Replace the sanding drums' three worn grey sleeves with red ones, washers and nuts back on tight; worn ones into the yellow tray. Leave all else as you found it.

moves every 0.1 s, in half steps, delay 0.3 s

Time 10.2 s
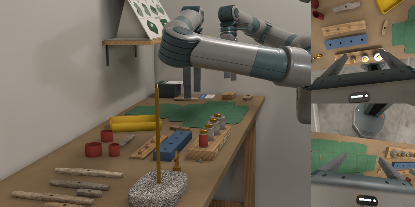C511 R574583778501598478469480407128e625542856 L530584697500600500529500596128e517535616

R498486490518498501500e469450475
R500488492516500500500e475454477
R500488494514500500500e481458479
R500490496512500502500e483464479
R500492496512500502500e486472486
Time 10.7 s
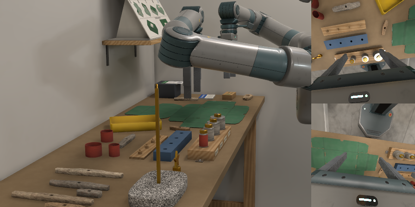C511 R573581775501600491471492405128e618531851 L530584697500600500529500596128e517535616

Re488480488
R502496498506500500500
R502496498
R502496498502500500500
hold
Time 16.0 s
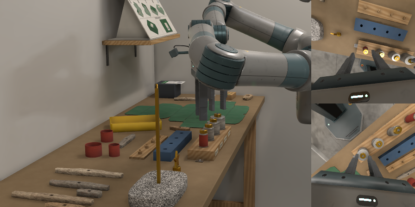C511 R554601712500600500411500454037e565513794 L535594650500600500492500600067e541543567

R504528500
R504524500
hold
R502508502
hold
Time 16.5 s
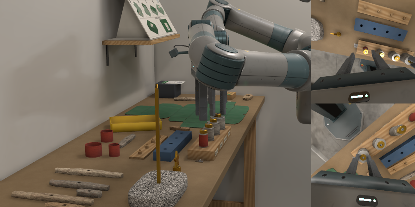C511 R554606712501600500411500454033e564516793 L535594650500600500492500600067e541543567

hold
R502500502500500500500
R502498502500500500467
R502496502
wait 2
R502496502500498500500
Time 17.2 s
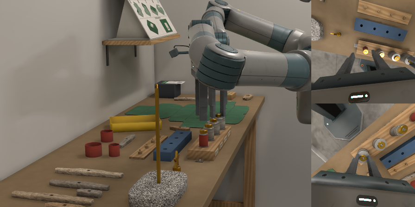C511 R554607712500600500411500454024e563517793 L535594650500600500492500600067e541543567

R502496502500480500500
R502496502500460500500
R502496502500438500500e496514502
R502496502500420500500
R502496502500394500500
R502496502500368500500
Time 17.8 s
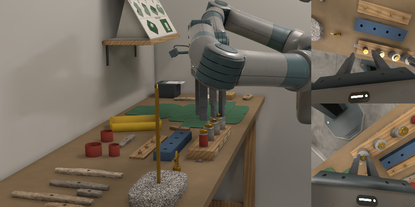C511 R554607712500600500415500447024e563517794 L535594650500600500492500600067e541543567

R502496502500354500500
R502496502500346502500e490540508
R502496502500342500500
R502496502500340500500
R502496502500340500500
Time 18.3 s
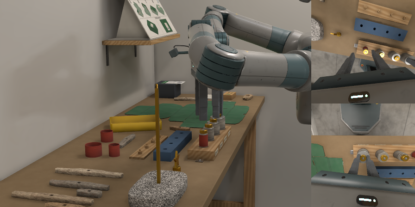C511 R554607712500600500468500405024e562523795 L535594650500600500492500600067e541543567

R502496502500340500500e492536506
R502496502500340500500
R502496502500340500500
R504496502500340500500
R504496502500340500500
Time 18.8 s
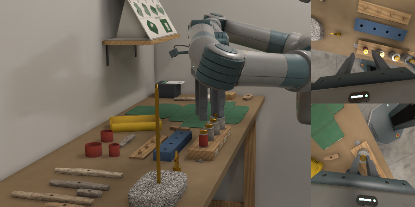C511 R554607712500600500565500424024e560530796 L535594650500600500492500600067e541543567

R504496502500340500500e494530502
R504496502500340500500
R504496502500340500500
R504496502500340500500
R502496502500340500500
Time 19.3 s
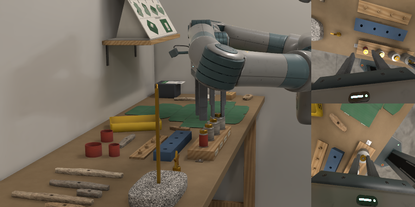C511 R554607712500600500596500528024e558538797 L534594650500600500492500600067e541543567

R502496502500340500500e496526500
R502496502500340500500
R504496502500342500500
R504496502500342500500
R504496502500340500500
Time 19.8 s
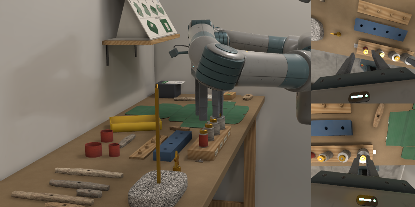C511 R554607712500600500534500594024e557543797 L535594650500600500492500600067e541543567

R504496502502340500500
R504496502502346500500
R502496502502380500500e496514494
R502496502500422500511
R502496502500460500500
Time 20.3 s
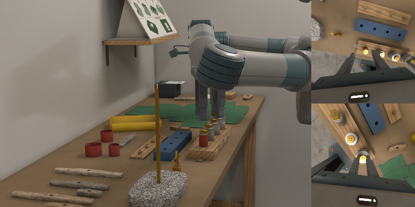C511 R554607712500600500436500577024e557548797 L534594650500600500492500600067e541543567

hold
hold
R502500500500504500500
R504500500500544500500
R504500500500588500500
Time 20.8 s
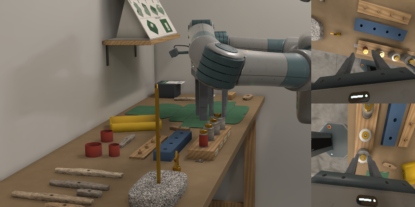C511 R554607712500600500405500533035e556550796 L535594650500600500492500600067e541543567

R504498502500626500500
R502498502500644500500e504476502
R502498502500650500500
R502498500500652500500
R502498500500654500500
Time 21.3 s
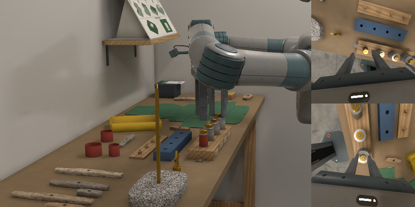C511 R554607712500600500427500569035e557548796 L535594650500600500492500600067e541543567

R502498500500654500500
R502498502500654500500e504474500
R502498502500654500500
R504498502500654500500
R504498502500654500500
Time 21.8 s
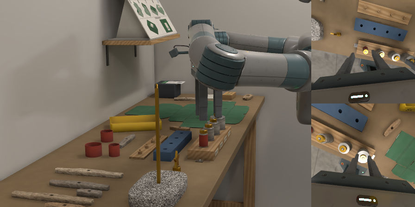C511 R554607712500600500518500598035e557543797 L535594650500600500492500600067e541543567

R502498500500654502500e506468500
R502498500500656500500
R502498500500656500500
R502498502500654500500
R502498502500654500500e506468496
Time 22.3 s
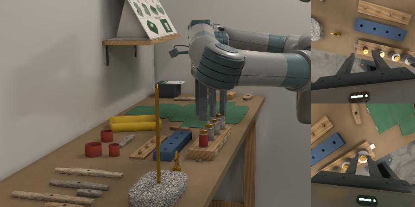C511 R554607712500600500593500537035e558537797 L535594650500600500492500600067e541543567

R502498502500654500500
R502498500500654500500
R502498500500654500500e508464496
R502498500500654500500
R504498502500654500500
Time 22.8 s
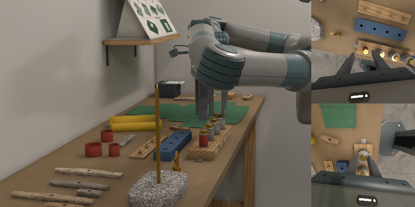C511 R554607712500600500581500441035e560531796 L535594650500600500492500600067e541543567

R504498502500654500500
R502498502500654500500e510462492
R502498500500654502500
R502498500500656502500
R502498500500656502500
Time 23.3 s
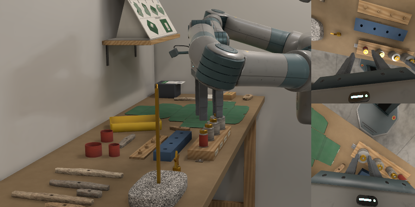C511 R554607712500600500493500400035e561523795 L535594650500600500492500600067e541543567

R502498502498648500500e514460490
R502498502498610500500
hold
hold
hold
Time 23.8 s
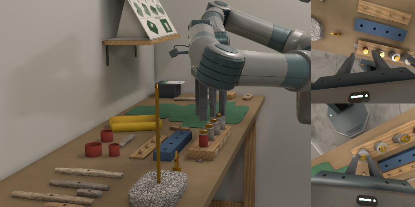C511 R554607712500600500412500452035e564515793 L535594650500600500492500600067e541543567

hold
hold
R502498502500500500465
hold
hold
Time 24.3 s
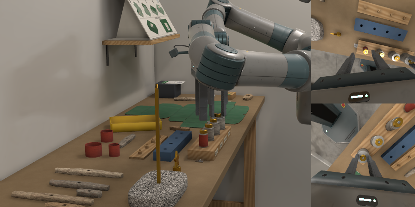C511 R554607712500600500405500470035e564514793 L535594650500600500492500600067e541543567

hold
R502498502500494500500
R502498502500456500500
R502498502500412500500
R502498502500376502500
R502498502500358502500
R502498502500352502500
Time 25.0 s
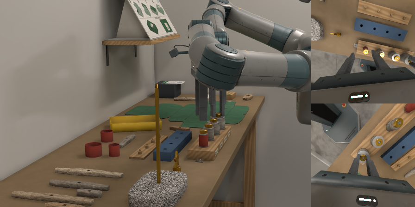C511 R554607712500600500406500465025e564515793 L535594650500600500492500600067e541543567

R502498502500350500500e488540508
R502498502500348500500
R502498502500348500500
R502498502500348500500
R504498502500348500500
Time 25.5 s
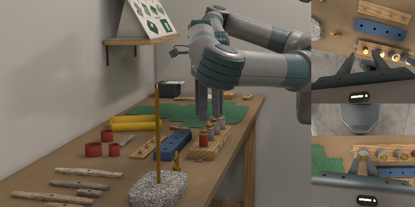C511 R554607712500600500476500403025e561524795 L535594650500600500492500600067e541543567

R504498502500348500500e492534502
R504498502500348500500
R504498502500346500500
R504498502500346500500
R502498502500346500500
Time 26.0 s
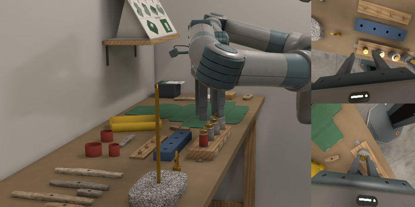C511 R554607712500600500560500420025e560530796 L535594650500600500492500600067e541543567

R502498502500348500500
R502498502500348500500e494530500
R504498502500348500500
R504498502500348500500
R504498502500348500500
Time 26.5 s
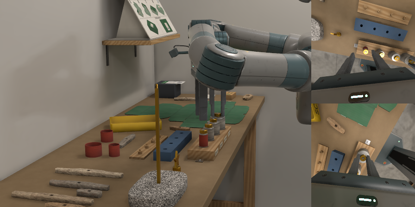C511 R554607712500600500600500508025e559536797 L535594650500600500492500600067e541543567

R504498502500348500500
R504498502500346500500e496526500
R504498502500346500500
R502498502502346500500
R502498502502348500500
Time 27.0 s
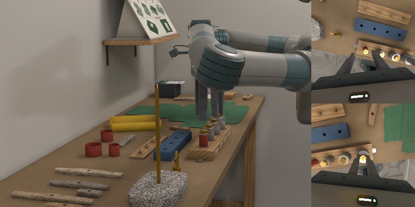C511 R554607712500600500539500592025e557543797 L535594650500600500492500600067e541543567

R502498502502348500500
R502498502500348500500
R504498502500354500500e496524496
R502498502500386500500
R504498502500424500510
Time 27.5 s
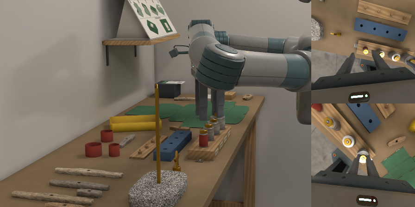C511 R554607712500600500443500582025e557548796 L535594650500600500492500600067e541543567

R502498502500460500500
hold
hold
R502500500500506500500
R504500500500544500500
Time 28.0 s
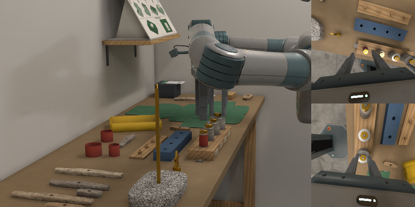C511 R554606712500600500407500536035e556550796 L535594650500600500492500600067e541543567

R504498500500588500500
R504498500500626500500e504476504
R502498502500644500500
R502498502500650500500
R502498502500652500500
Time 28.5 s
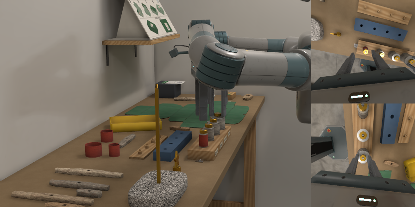C511 R554607712500600500412500548035e556550796 L535594650500600500492500600067e541543567

R502498500500654500500
R502498500500654500500
R502498500500654500500
R502498502500654500500e506470502
R504498502500656500500
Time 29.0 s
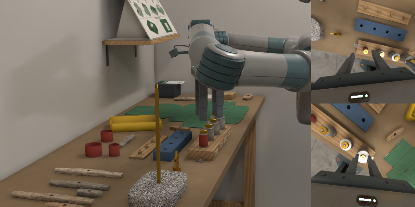C511 R554607712500600500489500599035e557545797 L535594650500600500492500600067e541543567

R504498502500656500500
R502498500500654500500
R502498502500654500500
R502498500500654500500
R502498502500654500500e506466496
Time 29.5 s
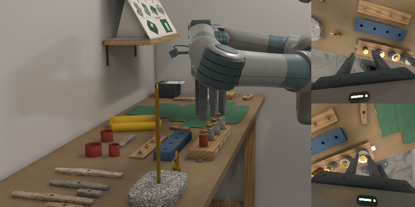C511 R554607712500600500579500562035e558539797 L535594650500600500492500600067e541543567

R502498502500654500500
R502498500500654500500
R502498500500654500500
R502498500500654500500
R502498502500654500500e510462496
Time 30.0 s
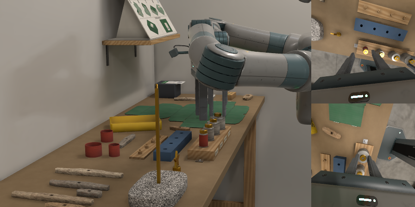C511 R554606712500600500590500457035e560532796 L535594650500600500492500600067e541543567

R504498502500654500500
R504498502500654500500
R502498500500656500500
R502498500498656500500
R502498502500654500500
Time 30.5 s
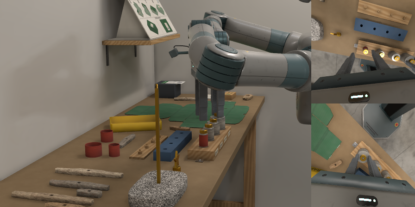C511 R554607712500600500522500402035e561526795 L535594650500600500492500600067e541543567

R502498502500654502500e512456490
R502498502500646502500
R502498500500610502500
R504498500498566500500
hold
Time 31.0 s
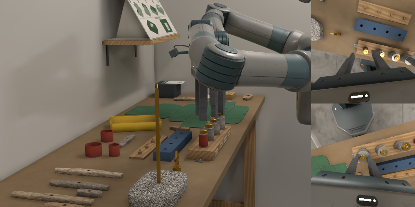C511 R554607712500600500422500437035e563517793 L535594650500600500492500600067e541543567

hold
hold
hold
R502498500500500500465
hold
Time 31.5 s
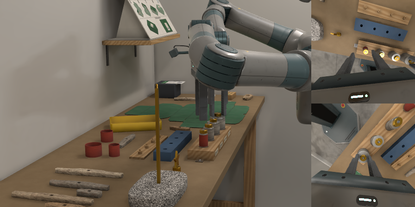C511 R554607712500600500404500471035e564515793 L535594650500600500492500600067e541543567

R502500502
hold
R502500502500492500500
R502500502500456502500
R502500502500412502500
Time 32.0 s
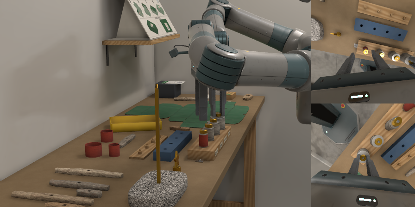C511 R554606712500600500404500471024e564515793 L535594650500600500492500600067e541543567

R502498502500376502500e490534508
R502500502500358500500
R502500502500350500500
R502500502500348500500
R502500502500348500500
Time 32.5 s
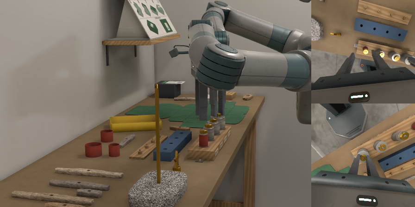C511 R554606712500600500425500434024e563518794 L535594650500600500492500600067e541543567

R502500502500348500500e490538506
R502500502500348500500
R502500502500346500500
R502500502500346500500
R502500502500346500500
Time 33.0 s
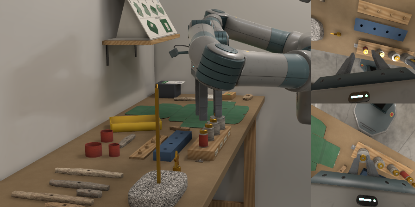C511 R554606712500600500514500401024e561526796 L535594650500600500492500600067e541543567

R504500502500348500500
R504500502500348500500e492534502
R504500502500348500500
R504500502500346500500
R502500502500346500500
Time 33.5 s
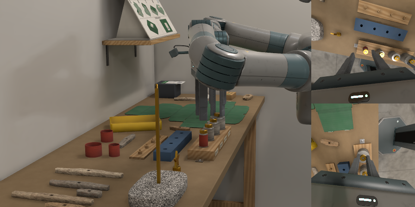C511 R554606712500600500591500458024e559533796 L535594650500600500492500600067e541543567

R502500502500346500500
R502500502500346500500
R502500502500348500500e496526500
R502500502500348500500
R502500502500348500500
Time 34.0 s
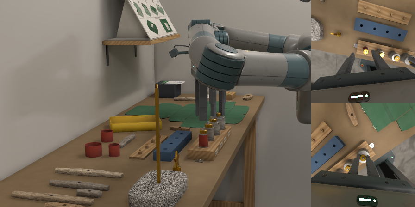C511 R554606712500600500584500554024e558539797 L535594650500600500492500600067e541543567

R504498502500346500500
R504498502500346500500
R504500502502346500500
R502500502502348500500
R502500502502348500500
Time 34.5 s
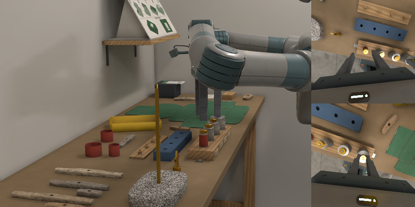C511 R554606712500600500500500600024e557544797 L535594650500600500492500600067e541543567

R502500502500354500500e498520500
R502500502500386500500
R502500502500424500511
R502500502500460500500
hold
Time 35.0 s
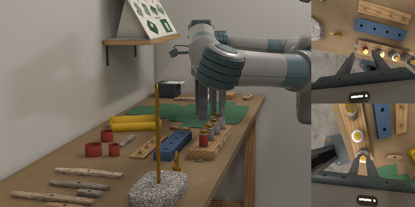C511 R554606712500600500413500549024e557549796 L535594650500600500492500600067e541543567

hold
R504496500500506502500
R504498500500544500500
R502498500500588500500
R502498502500624500500
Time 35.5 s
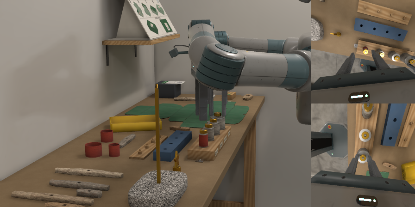C511 R554606712500600500406500534035e556550796 L535594650500600500492500600067e541543567

R502498502500644500500
R502498502500650500500
R504498500500652500500
R502498500500654500500e504472502
R502498500500654500500
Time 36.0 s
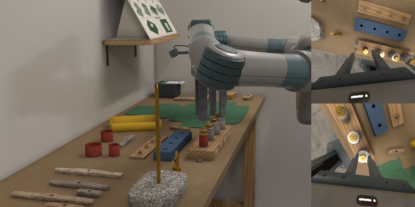C511 R554606712500600500452500588035e557547796 L535594650500600500492500600067e541543567

R502498502500654500500
R502498502500654500500
R502498502500654500500
R504500502500654500500
R502498500500654500500e506466498
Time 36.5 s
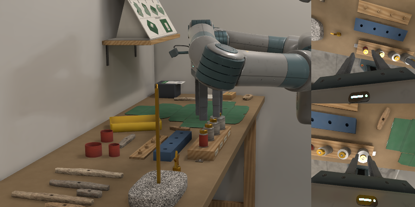C511 R554606712500600500548500588035e558542797 L535594650500600500492500600067e541543567

R502498500500654500500
R502498502500654500500
R504498500500654500500
R504498502500654500500
R502498500500654500500
